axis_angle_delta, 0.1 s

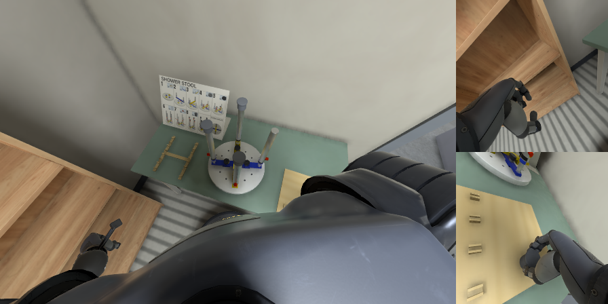R 82 -545 38, 0 -1 -100, 99 15 0, 27, tips 15 25 124, 23 67 125, 5 69 125, -10 40 62, -21 40 55. L 240 416 133, 0 0 -100, -64 -77 0, 14, tips 17 -27 106, 17 -67 108, 6 -44 74, -10 -40 66, -21 -39 60. Base. Head -20 62. Camera 110 -22 821, 44 -16 -88, -34 -94 0

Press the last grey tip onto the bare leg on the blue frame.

right position: 0.0 0.0 0.0; gripper: 1.3; thumb: 0.5 3.9 -1.7; index: -0.2 -2.3 -0.8; middle: 0.0 -2.1 -0.9; ring: 0.0 0.0 -0.3; little: 0.0 0.0 -0.1
left position: 0.0 0.0 0.0; gripper: 1.4; thumb: -0.1 0.0 0.0; index: 0.0 0.0 0.0; middle: 0.0 0.0 -0.1; ring: 0.0 0.0 -0.1; little: 0.0 -0.1 0.0
base: 0.0 0.0 0.0
head: 0.1 0.0
